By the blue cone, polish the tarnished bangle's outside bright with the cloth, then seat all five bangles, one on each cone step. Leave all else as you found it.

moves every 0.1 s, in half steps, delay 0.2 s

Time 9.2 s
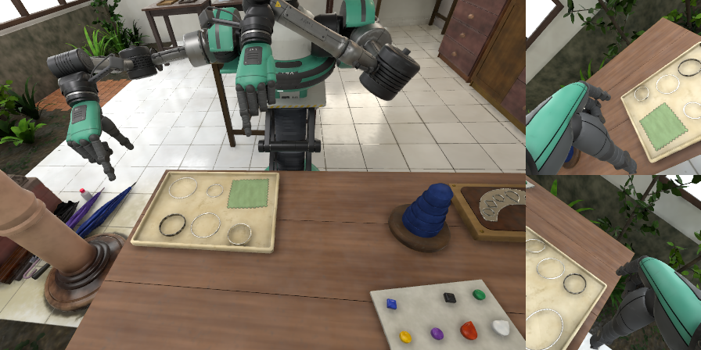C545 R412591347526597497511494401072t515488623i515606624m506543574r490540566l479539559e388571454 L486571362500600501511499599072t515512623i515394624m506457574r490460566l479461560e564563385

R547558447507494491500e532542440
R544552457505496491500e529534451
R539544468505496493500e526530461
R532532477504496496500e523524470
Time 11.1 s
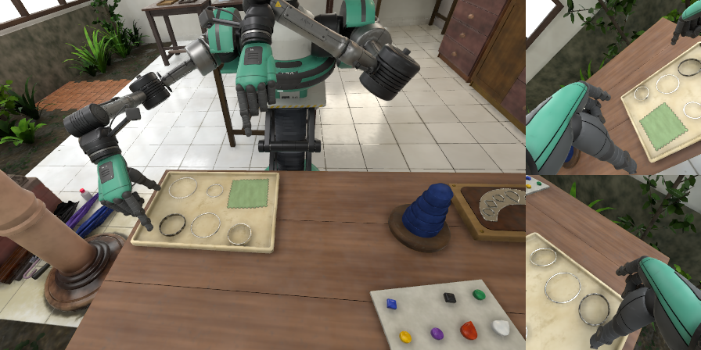C545 R425607333534594505516500401071t515488623i515605624m506543574r490540566l479539559e398584435 L486571362500600501511499599071t515512623i515395624m506457574r490460566l479461560e565563385

Rt500511500i500487496 L485586487503520512500t500487500i500513500e544530502
Rt500510494i500489491 L480604484503524514500t500490500i500511500e541556504
Rt500511488i500488484 L478610484503526514500t500489500i500512500e535572510
Rt501511483i501489486 L480606482503526514500t500488500i500512500e528578515
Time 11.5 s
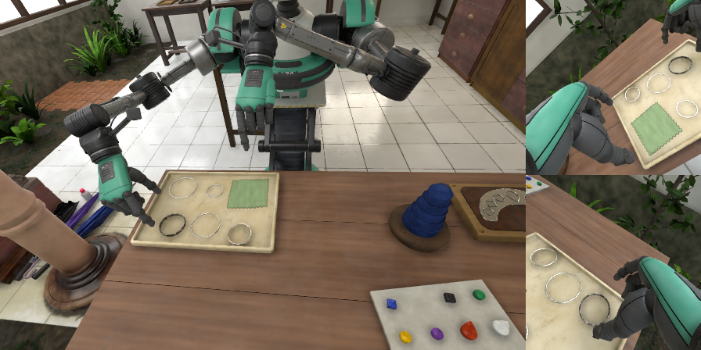C545 R425607334534594505516500401049t515502624i515588623m506543574r490540566l479539559e398584435 L483586360494600502523499597048t515497625i515410625m506457574r490460566l479461560e573569385

Rt501510487i501490492 L480598486503524512500t500489500i500511500
Rt501512493i501490498 L487578489501518510500t500491500i500505500
Rt500510498i501489500 L491550493501512508500t500498500i500503500
Rt501511499i501490500 L495524494t500498500
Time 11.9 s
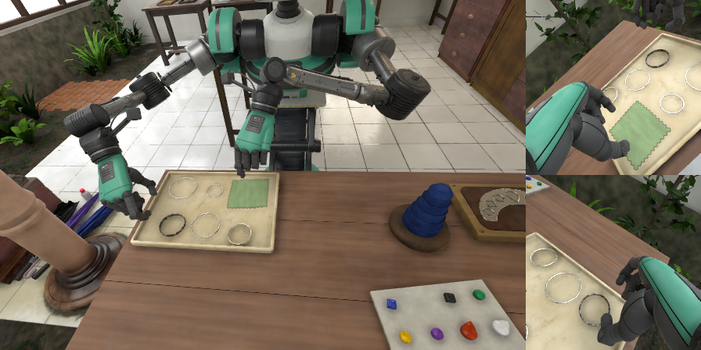C545 R425607333534594506516500401024t517519607i517572608m506543574r490540566l479539559e398584435 L479609356486599507541499591027t515483625i515425625m506457574r490460566l479461560e578583388

Ri501495500 L498508498i500503500
Rt501505500i501497500 Lt500492499i500509499m500500498r500500498l500500498
Rt500500501i500499499 Lt500498500i500502500m500499500r500500499l500500499
Rt500499499i501493498m500500499r500500499l500500499 Li500498500m500500501r500500501l500500501
